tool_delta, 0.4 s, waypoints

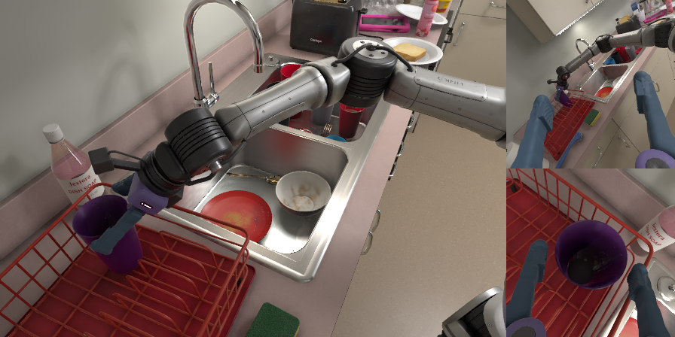R -237 407 328, -75 66 -3, -5 0 100, 100. L 332 155 -81, -34 10 93, 90 31 30, 100. Camera 732, -3 69 72, 100 4 0

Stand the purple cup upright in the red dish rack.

R507500427500500500500 L500500500
